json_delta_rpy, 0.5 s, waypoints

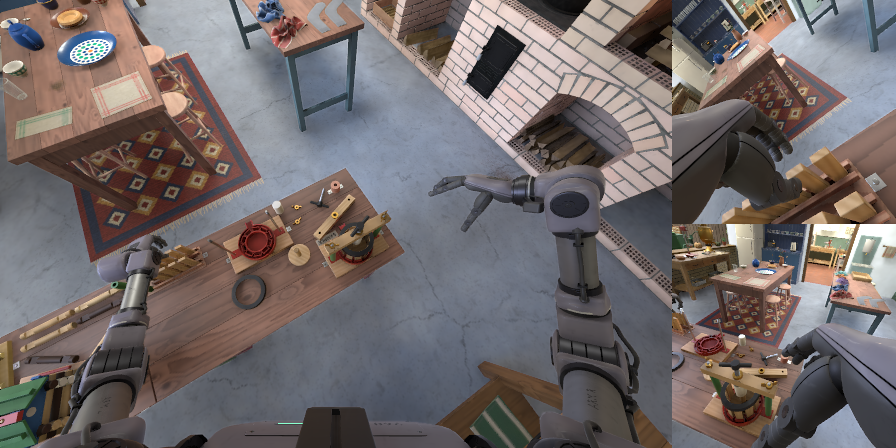R 461 -291 459, -26 42 -87, 86 52 0, 96, tips 15 -12 123, 26 105 124, 5 106 125, -16 106 122, -40 102 103. L 434 661 143, 1 0 -100, -87 -49 -1, 29, tips 15 -24 124, 22 -69 125, 5 -69 125, -11 -40 66, -27 -38 60. Base. Head 0 69. Camera 216 0 981, 36 0 -93, 0 -100 0

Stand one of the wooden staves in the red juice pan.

{"right": {"position": {"x": 0.0, "y": 0.0, "z": -0.1}, "thumb": {"thumb_x": -0.1, "thumb_y": 0.1, "thumb_z": 0.0}}, "left": {"position": {"x": -0.1, "y": 3.2, "z": -28.6}, "rotation": {"roll": 0.0, "pitch": 0.4, "yaw": 0.4}, "grip": 0.16, "thumb": {"thumb_x": 0.1, "thumb_y": -7.4, "thumb_z": 0.0}, "index": {"index_x": -0.4, "index_y": 8.5, "index_z": 0.0}, "middle": {"middle_x": 0.0, "middle_y": 8.5, "middle_z": 0.0}, "ring": {"ring_x": -0.1, "ring_y": 0.1, "ring_z": 0.0}, "little": {"little_x": 0.0, "little_y": 0.0, "little_z": 0.2}}, "base": {"forward": 0.1, "left": 0.1, "turn_left": 0.0}}
